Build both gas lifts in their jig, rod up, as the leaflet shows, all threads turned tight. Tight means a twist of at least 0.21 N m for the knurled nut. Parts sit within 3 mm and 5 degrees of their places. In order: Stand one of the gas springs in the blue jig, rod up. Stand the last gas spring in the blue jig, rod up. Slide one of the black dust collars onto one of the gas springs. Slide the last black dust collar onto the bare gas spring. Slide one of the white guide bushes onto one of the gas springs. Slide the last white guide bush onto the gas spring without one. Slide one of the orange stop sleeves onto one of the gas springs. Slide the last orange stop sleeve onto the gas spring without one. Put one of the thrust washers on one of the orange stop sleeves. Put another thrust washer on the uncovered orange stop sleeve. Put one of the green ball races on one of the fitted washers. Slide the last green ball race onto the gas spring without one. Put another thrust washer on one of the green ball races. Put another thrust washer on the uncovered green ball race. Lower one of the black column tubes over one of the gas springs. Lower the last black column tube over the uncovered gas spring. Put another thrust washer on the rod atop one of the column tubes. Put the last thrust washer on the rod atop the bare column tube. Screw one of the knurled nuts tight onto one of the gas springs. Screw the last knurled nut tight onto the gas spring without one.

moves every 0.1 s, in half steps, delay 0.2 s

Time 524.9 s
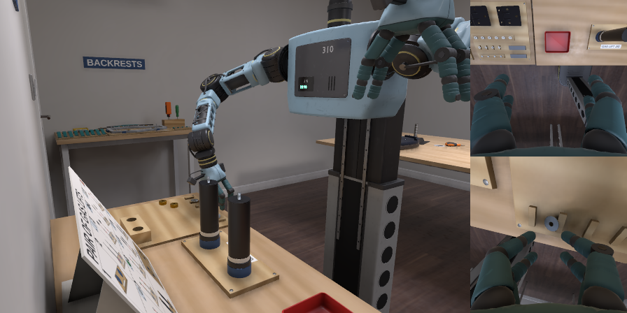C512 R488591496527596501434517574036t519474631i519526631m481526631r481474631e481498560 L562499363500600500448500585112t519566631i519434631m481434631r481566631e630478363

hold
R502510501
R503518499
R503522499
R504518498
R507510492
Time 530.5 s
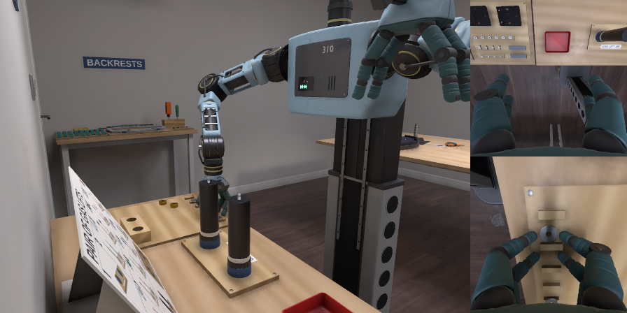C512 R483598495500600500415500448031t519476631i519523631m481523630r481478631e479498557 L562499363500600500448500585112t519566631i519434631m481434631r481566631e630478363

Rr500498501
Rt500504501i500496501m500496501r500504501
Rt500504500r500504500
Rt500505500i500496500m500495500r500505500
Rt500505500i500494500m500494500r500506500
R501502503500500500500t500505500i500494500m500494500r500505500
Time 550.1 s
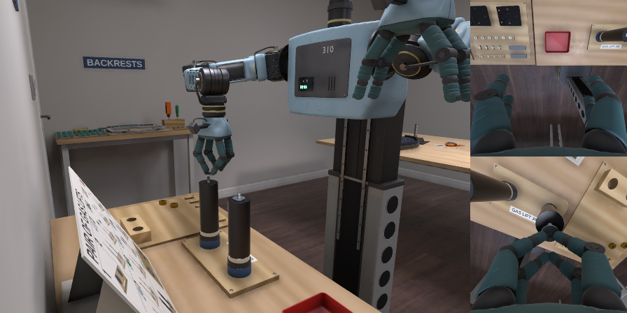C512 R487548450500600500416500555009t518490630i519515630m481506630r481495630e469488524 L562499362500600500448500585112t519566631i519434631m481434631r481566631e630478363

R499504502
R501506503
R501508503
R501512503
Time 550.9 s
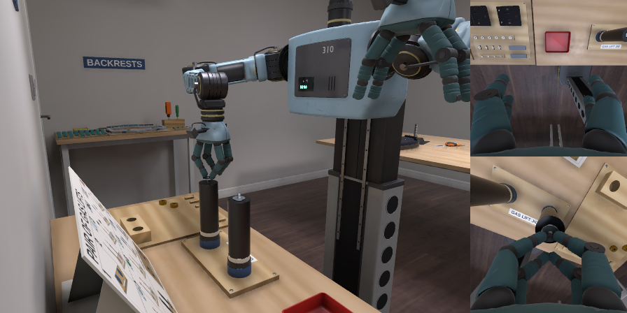C512 R486551448500600500416500555009t518490630i519515630m481506630r481495630e469489523 L562499362500600500448500585112t519566631i519434631m481434631r481566631e630478363

hold
hold
hold
Rt501507496m500487493r500513493
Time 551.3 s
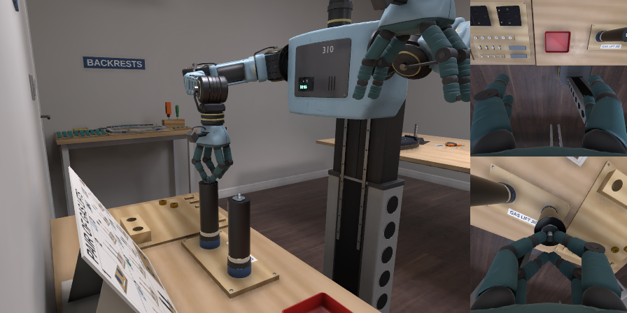C512 R486553448500600500416500554009t518490630i519515630m481506630r481495630e469490522 L562499362500600500448500585112t519566631i519434631m481434631r481566631e630478363

Rt501500499i500495498m500496497r500503497
Rt500486501i500510501m500515501r500484501
Rt500476501i500520501m500528501r500472501
Rt500478501i500521501m500528501r500472501
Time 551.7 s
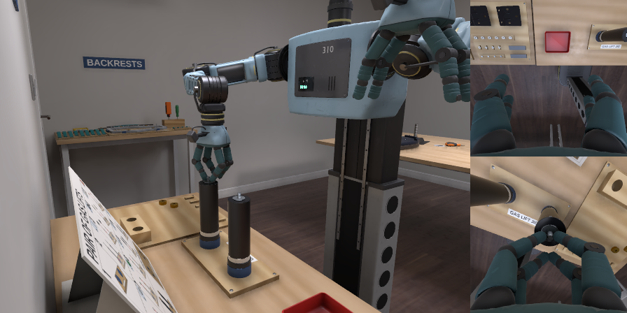C512 R486553448500600500416500555009t519489630i519514629m481507630r481494630e469490522 L562499362500600500448500585112t519566631i519434631m481434631r481566631e630478363

Ri500514501m500519500r500481500
hold
hold
R500496504
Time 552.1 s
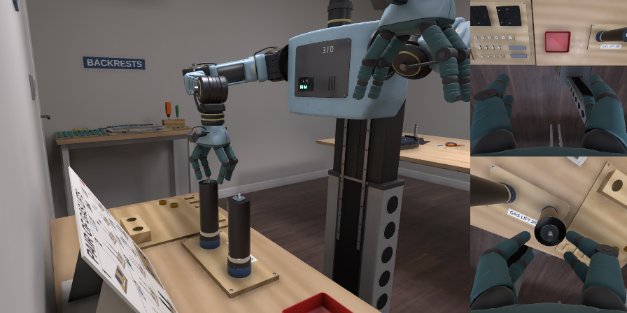C512 R486553448500600500416500555051t519466631i519533631m481532631r481468631e469490522 L562499362500600500448500585112t519566631i519434631m481434631r481566631e630478363

R495480513500490500500
R487466522500474500500
R472468544500444500500e497474545
R458484563500414500500e500476563
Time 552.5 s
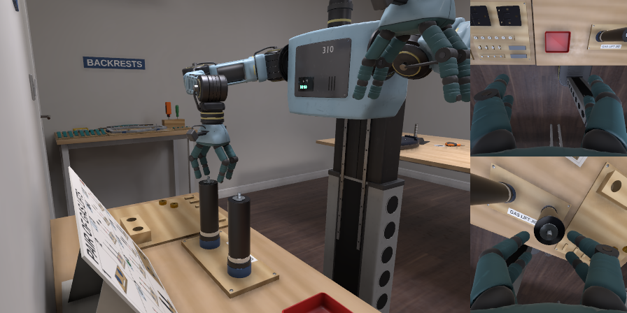C512 R486553449500600500416500554054t519465631i519535631m481535631r481464631e469490523 L562499362500600500448500585112t519566631i519434631m481434631r481566631e630478363

R445508577500394500500e504484579
R442528579500386500500e509492580
R440540578500382500500
R440548574500380500500
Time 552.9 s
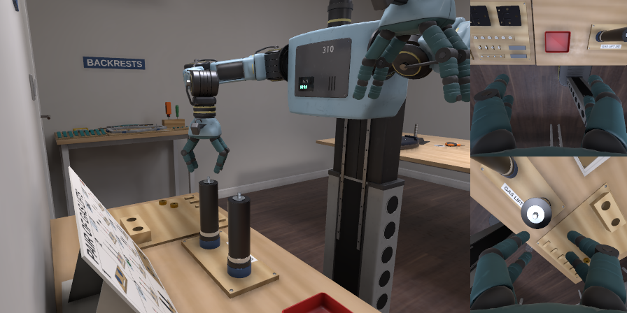C512 R479550458500600500401500510054t519465631i519535631m481536631r481464631e469486532 L562499362500600500448500585112t519566631i519434631m481434631r481566631e630478363

R441550572502380501500
R443552569502380501500
R446552568502380501500
R447552566500380500500e514500539
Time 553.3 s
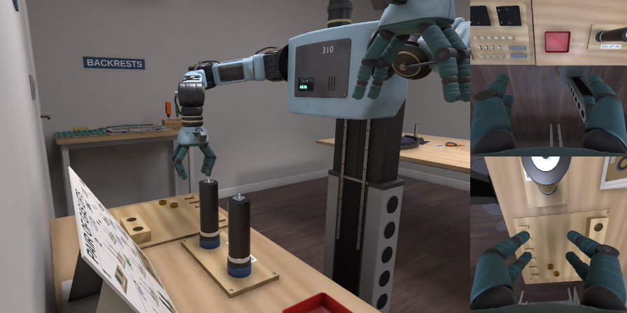C512 R470557469500600500415500448054t519465631i519535631m481536631r481464631e471486544 L562499363500600500448500585112t519566631i519434631m481434631r481566631e630478363

R449550563500380500500
R453550560500380500500
R456550560499380502500
R458550559499380502500
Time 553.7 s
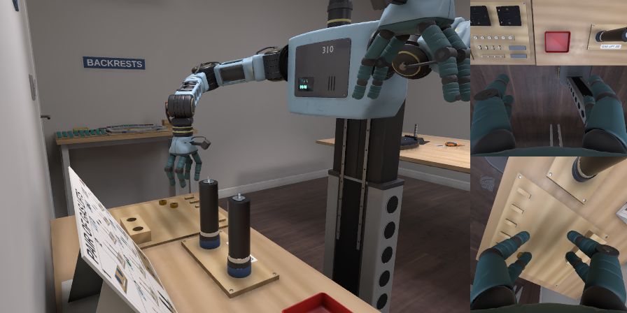C512 R462565478501600500457500410054t519465631i519535631m481536631r481464631e474487551 L562499363500600500448500585112t519566631i519434631m481434631r481566631e630478363

R462550561499380502500
R466550561501380503500
R468552562501380503500e509500517
R471550562501382503500
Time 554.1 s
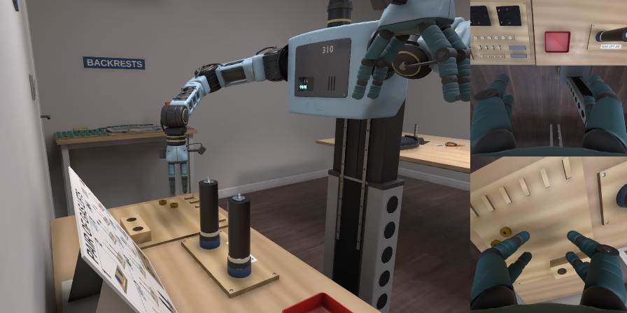C512 R454574489501600500529499404054t519465631i519535631m481536631r481464631e476488555 L562499363500600500448500585112t519566631i519434631m481434631r481566631e630478363

R473550565500382500500
R475550566500380500500
R477550570500380500500
R479552571499384502500
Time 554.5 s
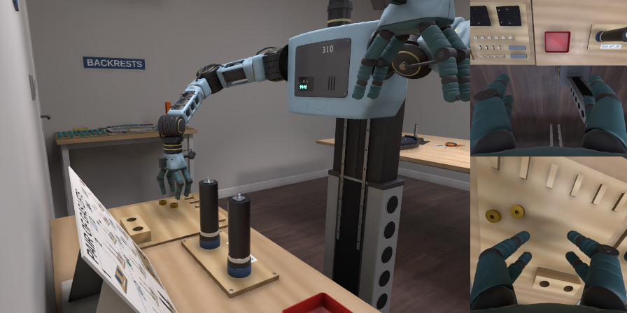C512 R449582499500600500581500441054t519465631i519535631m481536631r481464631e478488558 L562499363500600500448500585112t519566631i519434631m481434631r481566631e630478363

R483552560501402503500
R489550547501426503500
R493536528502456501500
R498520515
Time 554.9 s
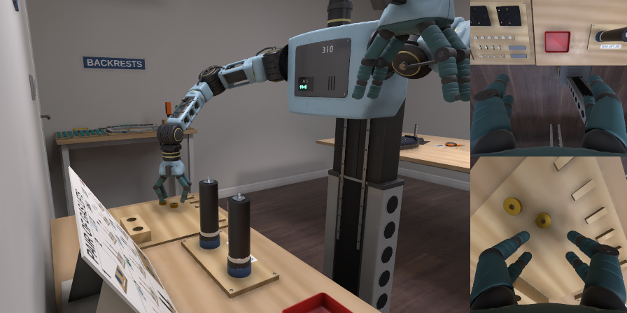C512 R446591509500600500600500498054t519465631i519535631m481536631r481464631e479490561 L562499363500600500448500585112t519566631i519434631m481434631r481566631e630478363

hold
hold
R502500501
hold
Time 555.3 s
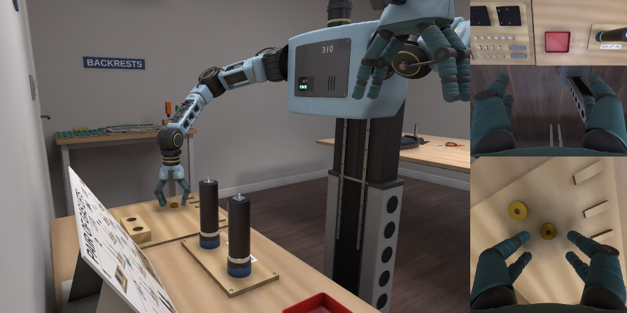C512 R445594512500600500599500512054t519465631i519535631m481536631r481464631e480491561 L562499363500600500448500585112t519566631i519434631m481434631r481566631e630478363

R500506500t500505500i500495500m500495500r500505500
R500514500
R500520500t500505500i500495500m500495500r500505500
R502520501t500505500i500495500m500495500r500505500
R502516501t500505500i500495500m500495500r500505500
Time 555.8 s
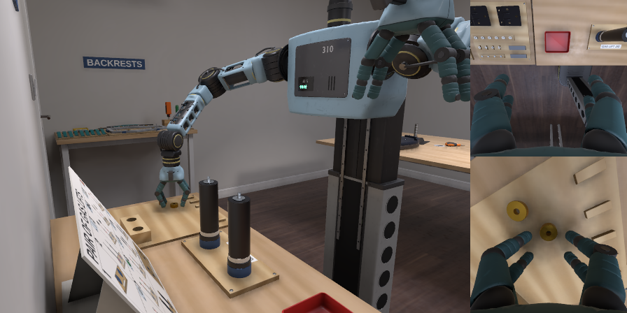C512 R445595512500600500599500512048t519468631i519532631m481533631r481467631e479492560 L562499363500600500448500585112t519566631i519434631m481434631r481566631e630478363

Rt500505500i500494500m500495500r500505500
Rt500504500i500494500m500495500r500505500
Rt500505500i500494500m500495500r500505500
Rt500504500i500494500m500495500r500505500
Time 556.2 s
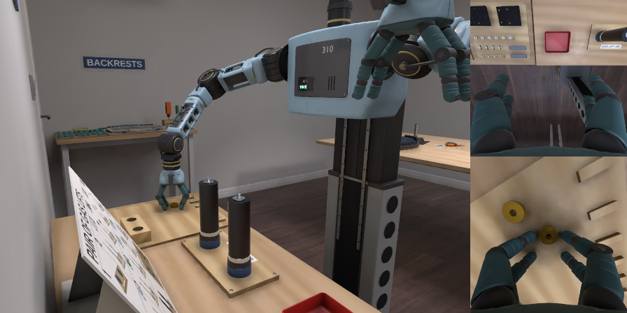C512 R445598511500600500599500511036t519475631i519526631m481527631r481473631e479493559 L562499363500600500448500585112t519566631i519434631m481434631r481566631e630478363

Rt500504500i500494499m500495500r500505500
Rt500504500i500494499m500496500r500505500
Rt500504500i500494500m500496500r500505500
Rt500499500i500499500m500496500r500505500
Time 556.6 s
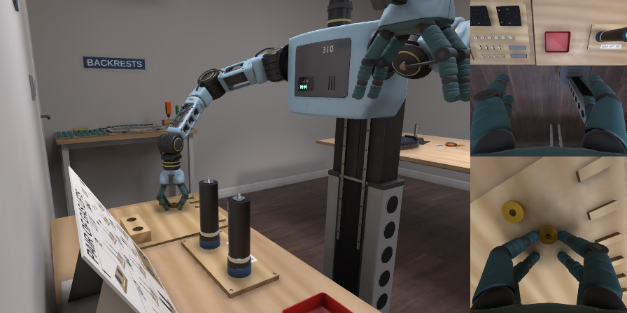C512 R445598511500600500599500511025t519479631i519520631m481521631r481479631e479493559 L562499363500600500448500585112t519566631i519434631m481434631r481566631e630478363

Rt500499500i500501500m500496500r500505500
Rm500496500r500505500
Rm500496500r500505500
Rm500496500r500505500
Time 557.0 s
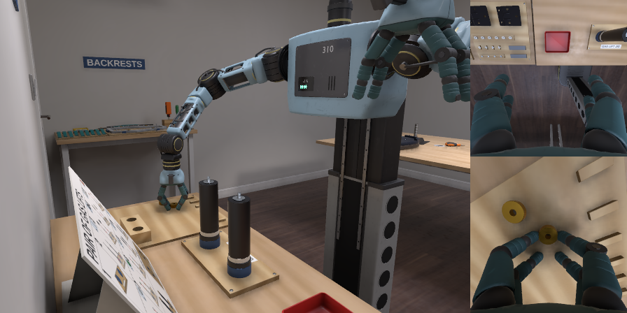C512 R445598511500600500599500511025t519479631i519520631m481517631r481484631e479493559 L562499363500600500448500585112t519566631i519434631m481434631r481566631e630478363

Rm500496500r500505500
Rm500496500r500505500
Rm500496500r500505500
Rm500496500r500505500
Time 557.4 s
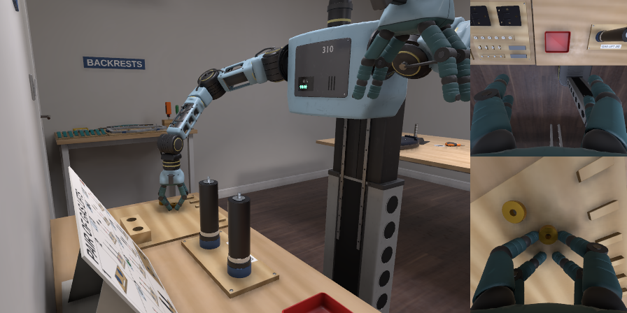C512 R445598511500600500599500511025t519479631i519520631m481512631r481490631e479493559 L562499363500600500448500585112t519566631i519434631m481434631r481566631e630478363

Rt500501500i500499500m500499500r500501500
Rt500509497i500487495m500490495r500510494
Rt500516494i500475489m500479488r500521487
Rt500521491i500469484m500473482r500527482
Rr500525483
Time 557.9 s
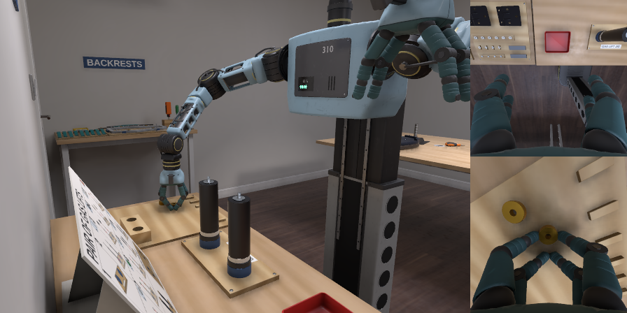C512 R445598511500600500599500511023t519480631i519519631m481508630r481494630e479493559 L562499363500600500448500585112t519566631i519434631m481434631r481566631e630478363

Rm500474484
hold
R500494500
R500488500
R502482501
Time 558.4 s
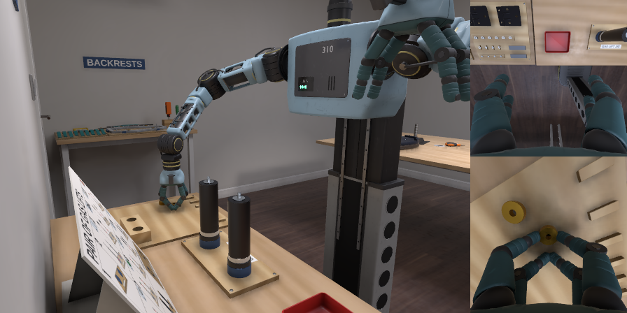C512 R445599511500600500599500511020t519482630i519518630m481506629r481496629e479493559 L562499363500600500448500585112t519566631i519434631m481434631r481566631e630478363

R502478501
R502478501
hold
hold
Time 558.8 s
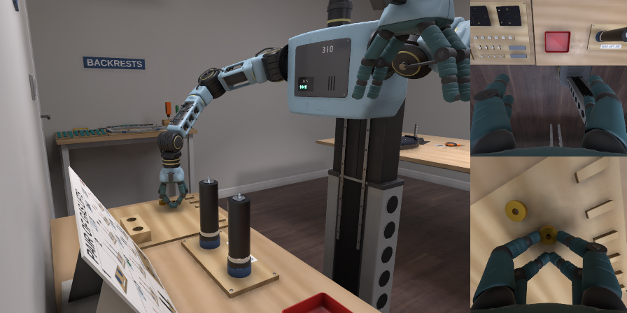C512 R445596511500600500599500511020t519482630i519518630m481506629r481496629e479493560 L562499363500600500448500585112t519566631i519434631m481434631r481566631e630478363

hold
hold
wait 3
R503498499e496494495
hold
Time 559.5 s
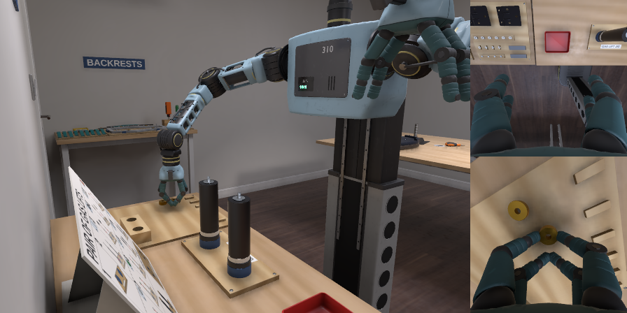C512 R445595511500600500599500511020t519482630i519518630m481506629r481496629e479492560 L562499363500600500448500585112t519566631i519434631m481434631r481566631e630478363

hold
hold
hold
hold
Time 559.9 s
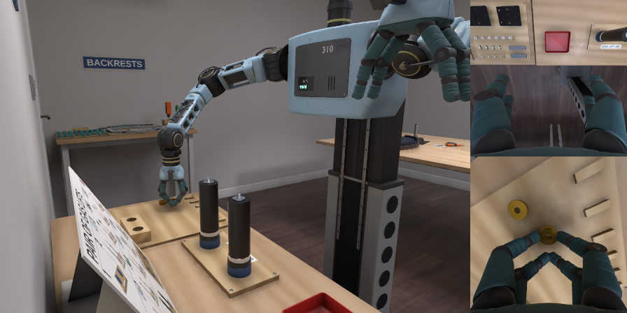C512 R445595511500600500599500511020t519482630i519518630m481506629r481496629e479491560 L562499363500600500448500585112t519566631i519434631m481434631r481566631e630478363

R514484485500492500500
R528466465500484500500
R544444440500474500500
R556430424500466500500
R562420414500460500500
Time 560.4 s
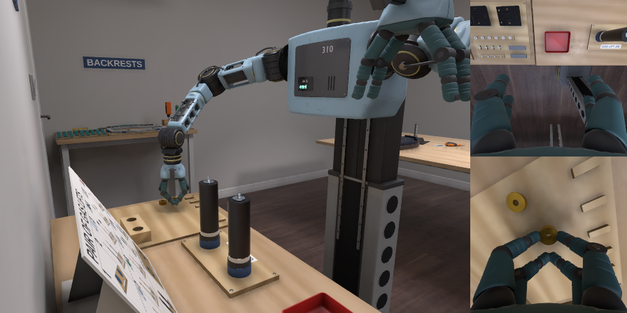C512 R448592508500600500599500516020t519482630i519518630m481506629r481496629e479490560 L562499363500600500448500585112t519566631i519434631m481434631r481566631e630478363

R567416410500458500500
R568416408500458500500
R568416408498458499500e477480461
R568414408498458499500e474478450
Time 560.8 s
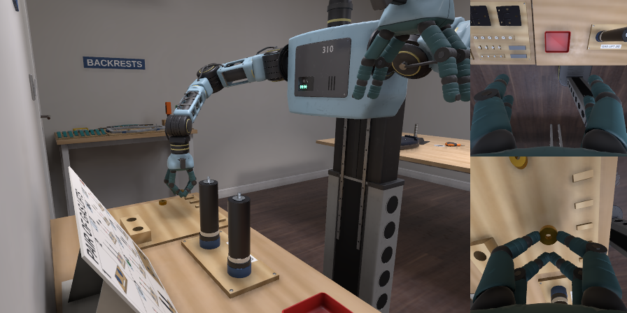C512 R457579494500600500593500537020t519482630i519518630m481506629r481496629e478488559 L562499363500600500448500585112t519566631i519434631m481434631r481566631e630478363

R567414410498456499500e472474444
R567414410500456500500
R569416411501456498500
R567416410501458498500
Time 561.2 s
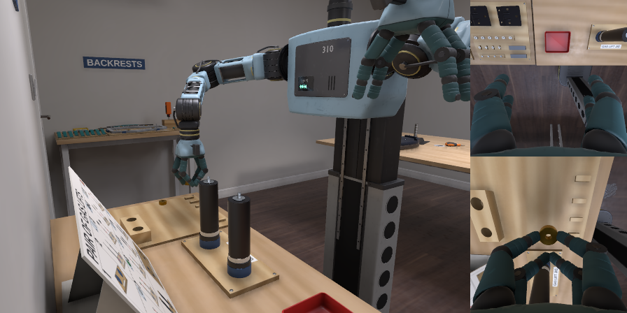C512 R468566480500600500582500557020t519482630i519518630m481506629r481496629e474485552 L562499363500600500448500585112t519566631i519434631m481434631r481566631e630478363

R567416410501458498500
R569422406498456499500
R573432404498454499500
R575452400498452499500e491484386
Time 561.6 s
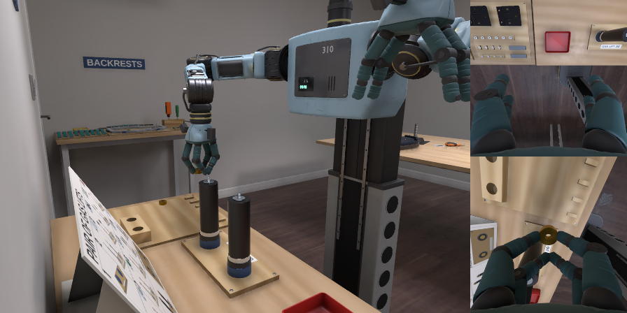C512 R477554467500600500568500573020t519482630i519518630m481506629r481496629e470481540 L562499363500600500448500585112t519566631i519434631m481434631r481566631e630478363

R578470395500450500500e499488379
R580486392500448500500e509494371
R579494389498446499500e519500370
R578498391498446499500
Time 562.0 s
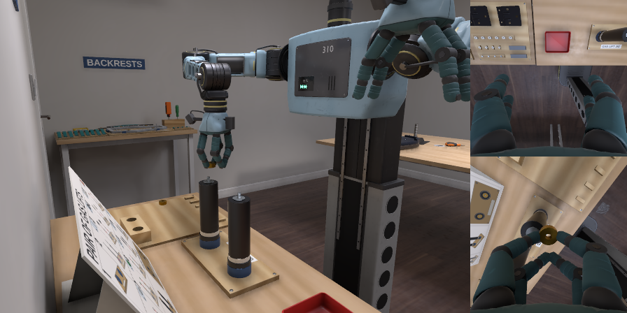C512 R490545448500600501544499590020t519482630i519518630m481506629r481496629e468478523 L562499363500600500448500585112t519566631i519434631m481434631r481566631e630478363

R578502391498446499500
R577506392498448499500
R575512396497450501500
R566518409497456501500
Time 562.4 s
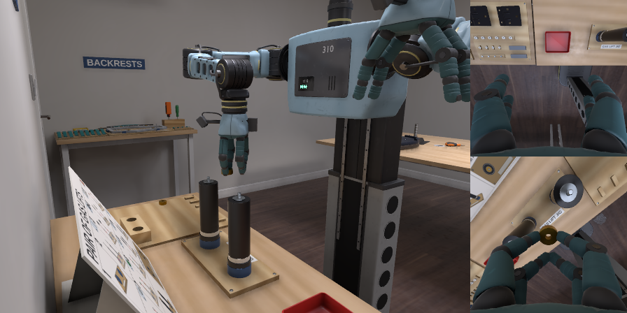C512 R502545430500600501516499599020t519482630i519518630m481506629r481496629e472478502 L562499362500600500448500585112t519566631i519434631m481434631r481566631e630478363

R553520427497464501500
R534516455497476501500
hold
hold
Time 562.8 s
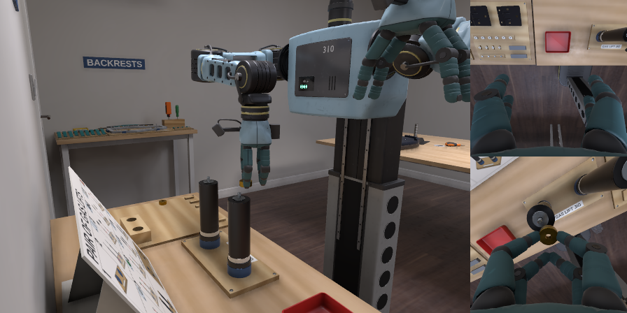C512 R512548415500600501492499600020t519482630i519518630m481506629r481496629e480481486 L562499362500600500448500585112t519566631i519434631m481434631r481566631e630478363

R499500502
hold
hold
hold
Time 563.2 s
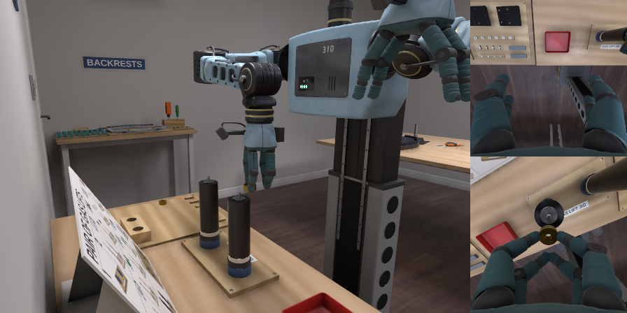C512 R513548414500600500488500599020t519482630i519518630m481506629r481496629e483482483 L562499363500600500448500585112t519566631i519434631m481434631r481566631e630478363

hold
R498498503
hold
hold
hold
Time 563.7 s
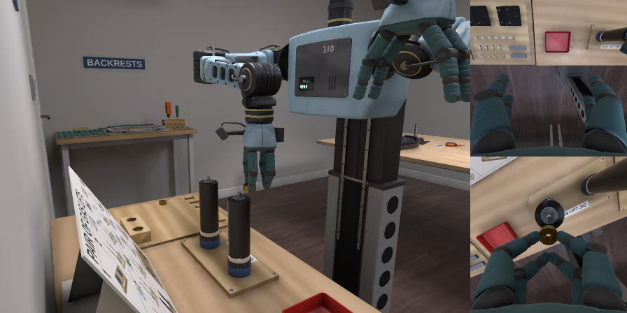C512 R513549414500600500488500599020t519482630i519518630m481506629r481496629e482482483 L562499362500600500448500585112t519566631i519434631m481434631r481566631e630478363

R489498503
R477498503e495494509
R470498503e493494508 Le498500499
R471500502e495496509
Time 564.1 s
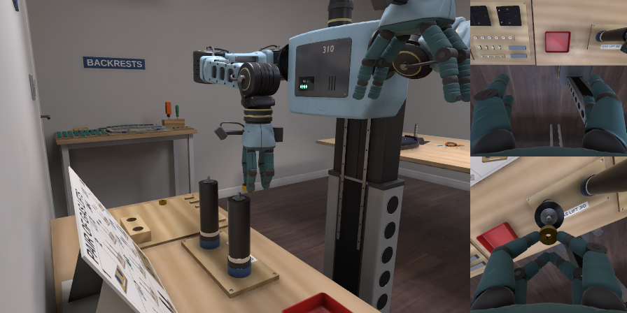C512 R513548414500600500488500599020t519482630i519518630m481506629r481496629e482482483 L562499362500600500448500585112t519566631i519434631m481434631r481566631e630478363

R480504502e497502505
R488502500e500502500
R496506502e500502500
R499504502
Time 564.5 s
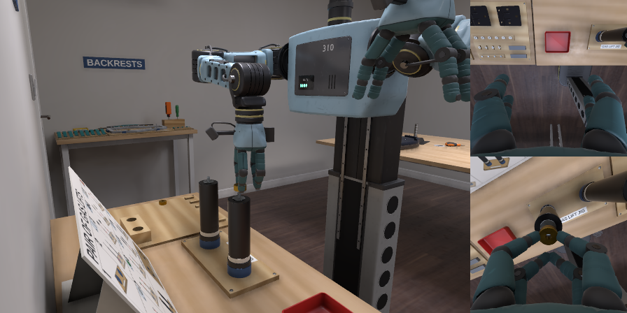C512 R508549414500600500488500599020t519482630i519518630m481506629r481496629e481481484 L562499362500600500448500585112t519566631i519434631m481434631r481566631e631477363

R501504503
R501508503
R501512503
R501516503
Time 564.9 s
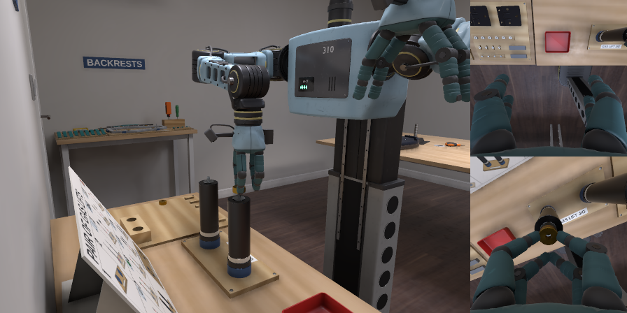C512 R508550413500600500488500599020t519482630i519518630m481506629r481496629e481482484 L562499362500600500448500585112t519566631i519434631m481434631r481566631e630478363

R501512503
hold
hold
hold
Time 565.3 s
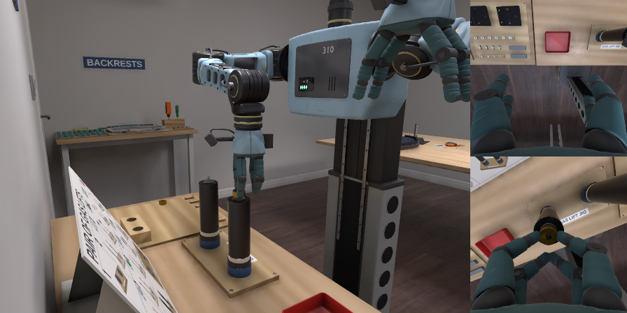C512 R508552413500600500488500599020t519482630i519518630m481506629r481496629e482483484 L562499362500600500448500585112t519566631i519434631m481434631r481566631e630478363

R500502500498524499500
R500502496498552499500
R497502489498594499500
R496502484500624500500e513504487
R492502482500646500500e513506487
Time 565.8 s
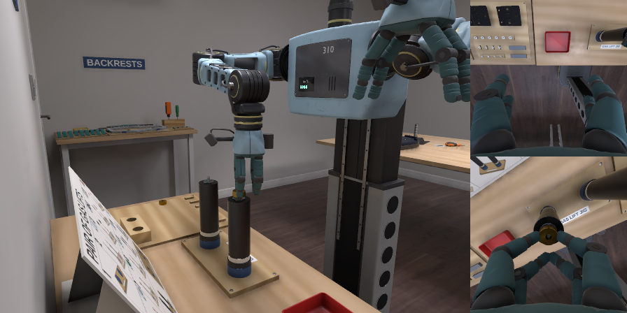C512 R508552413500600500498500600020t519482630i519518630m481506629r481496629e482483484 L562499362500600500448500585112t519566631i519434631m481434631r481566631e630478363

R488502481500656500500e512502488
R483502485498660499500e507502492
R478502490498660499500
R477502496498660499500
